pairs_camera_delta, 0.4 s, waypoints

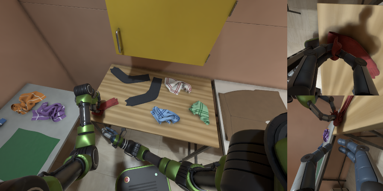R -251 227 808, -79 -40 46, 38 26 89, 14, tips 0 -16 146, 12 15 147, -12 16 146. L -328 100 878, -5 76 65, 20 -63 75, 0, tips 0 9 144, 12 -9 146, -12 -9 146. Base. Head -9 54. Camera 1595, 0 -58 -81

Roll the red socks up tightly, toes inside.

R: position x=+0 y=+0 z=-1 grip=+1 thumb thumb_x=+0 thumb_y=+0 thumb_z=+0 index index_x=+0 index_y=+1 index_z=+0 middle middle_x=+0 middle_y=+0 middle_z=+0 | L: position x=+0 y=-1 z=+1 rotation rx=+13.1 ry=+2.5 rz=-1.8 grip=+12 thumb thumb_x=+0 thumb_y=+7 thumb_z=+2 index index_x=+0 index_y=-5 index_z=+1 middle middle_x=+0 middle_y=-6 middle_z=+1 | base forward=+0 left=+0 turn_left=+0.0 | head pan=+0.0 tilt=-0.1
